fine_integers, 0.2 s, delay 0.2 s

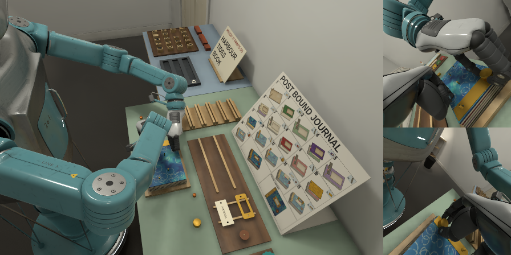R 417 -58 59, -1 2 -100, -19 98 2, 17, tips 14 30 124, 21 62 125, 4 60 125. L 507 -98 54, -3 -21 -98, 17 96 -22, 0, tips 21 -44 80, 17 -46 124, 6 -44 75. Base. Camera 425 -648 781, 17 65 -74, 97 -25 1
41747,-5772,5875,2941,-31232,-308,1670,1362,2976,12390,2109,6248,12525,432,6042,12463,50684,-9759,5432,-2676,-30959,3379,0,2145,-4390,8026,1747,-4616,12391,577,-4380,7480,0,0,0

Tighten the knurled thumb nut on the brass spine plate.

41760,-5832,5829,-4689,-31097,-246,84,1737,4255,12054,2026,5293,12240,464,5610,12267,50731,-9678,4893,-2657,-30969,3273,0,2143,-4407,8008,1639,-5163,12508,575,-4379,7470,4,0,1
